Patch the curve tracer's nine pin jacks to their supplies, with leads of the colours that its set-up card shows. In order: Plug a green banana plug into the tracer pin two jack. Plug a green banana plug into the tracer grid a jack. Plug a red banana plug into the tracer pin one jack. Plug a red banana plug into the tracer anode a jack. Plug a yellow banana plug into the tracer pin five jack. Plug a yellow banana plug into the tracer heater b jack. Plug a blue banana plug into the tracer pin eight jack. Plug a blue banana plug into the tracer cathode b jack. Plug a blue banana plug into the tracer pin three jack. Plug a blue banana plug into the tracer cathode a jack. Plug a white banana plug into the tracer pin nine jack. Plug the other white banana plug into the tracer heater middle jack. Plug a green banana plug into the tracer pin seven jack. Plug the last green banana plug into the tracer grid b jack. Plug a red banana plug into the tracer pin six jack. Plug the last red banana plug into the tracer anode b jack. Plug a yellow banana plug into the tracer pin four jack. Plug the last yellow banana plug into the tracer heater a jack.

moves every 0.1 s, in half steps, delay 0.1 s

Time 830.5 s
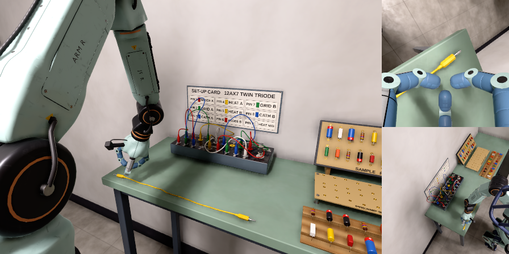C521 R439601418458588520496476597017t500484632i514508632m485508633e460468367

hold
hold
hold
hold
R494506500500506500500
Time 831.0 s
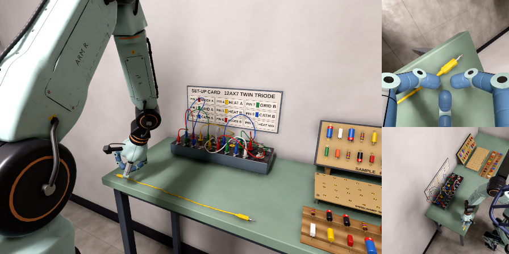C521 R439603418457588520496476597017t500484632i514508632m485508633e461469368

R485514499500512500500
R484522498498512499500
R485526499498510499500
R491524501500506500500
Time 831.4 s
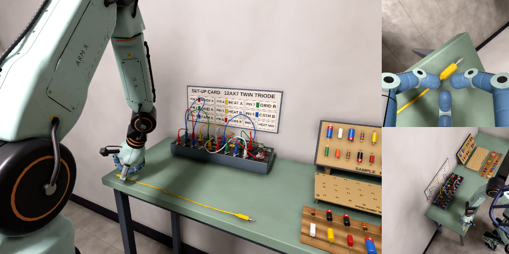C521 R436606418459588523503477597017t500484632i514508632m485508633e459471371

R497516501
hold
R500508500
Ri499500502
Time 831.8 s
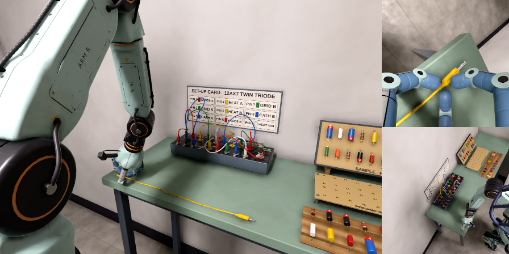C521 R435608418460588524505476597016t500484632i515508631m487508632e459472372

Rt500499501m499500501
Rt500504501i496499502m503498501
Ri496499501
Rt500504500m504497500
Rt500505500i496498501m504497500
Rt500499500m504497500
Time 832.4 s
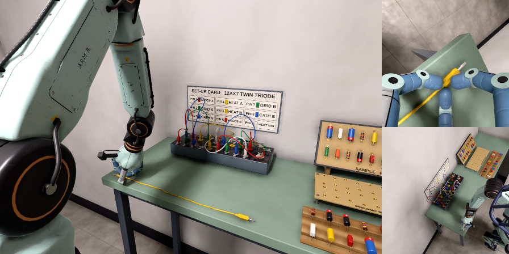C521 R435608418459588524505476597010t500488633i514508632m491505633e460472372

Rm504498500
Rt500503498i497498499m503498498
Rt500505497i495498498m504498496
Rt500506497m505498495
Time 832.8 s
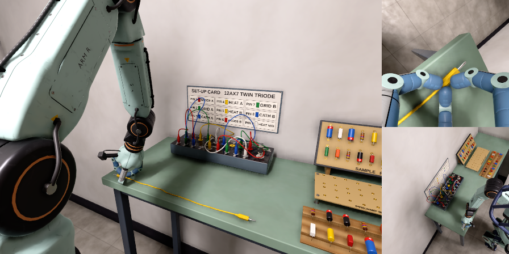C521 R435608418459588524505476597009t500488633i515508631m493504633e460472372

Ri494497497m505497495
Rt500506497i495497499m506496495
R499500502m506495495
R500492500t500506497i497498500m507494494
